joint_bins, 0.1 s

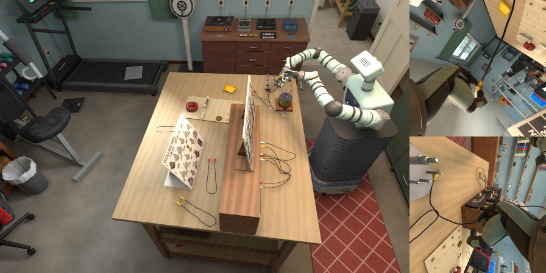R joints 66 90 -43 108 122 -47 -60, 581 -276 217, 70 -2 -72, 3 100 0, 10, tips 15 23 91, 14 55 92, 6 36 62. L joints 120 28 -74 90 40 -81 20, 619 -117 418, 96 29 5, -29 96 0, 3, tips 15 -28 90, 15 -48 91, 5 -38 53. Torso joints 171. Base. Camera 1112 1221 1413, 2 -65 -76, -100 4 -6

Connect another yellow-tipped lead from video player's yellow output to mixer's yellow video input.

128 128 128 128 128 128 128 33 128 128 128 128 128 128 128 128 128 133 128 129 122 124 137 120 0 128 128 128 128 129 128 128 128 128 128 128 128 128
